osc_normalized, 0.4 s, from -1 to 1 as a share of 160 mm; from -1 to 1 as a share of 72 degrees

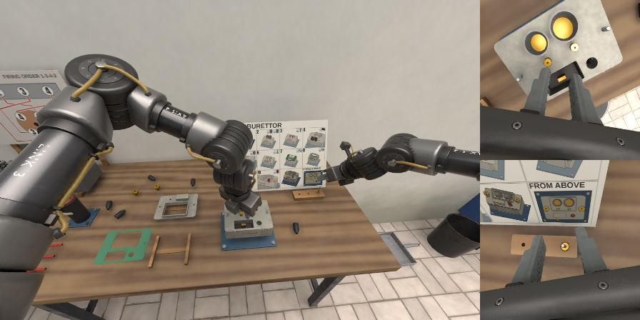R 687 -266 963, 53 25 -81, 42 -91 0, 38. L 470 38 990, 19 -10 -98, -51 -86 -1, 25. Base. Camera 135 9 1474, 77 9 -63, 12 -99 0

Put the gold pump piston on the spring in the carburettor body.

[0.000, 0.000, 0.000, 0.000, 0.000, 0.000, 0.31, -0.036, 0.542, -0.001, 0.023, 0.028, -0.128, 0.55, 0.000, 0.000, 0.000]
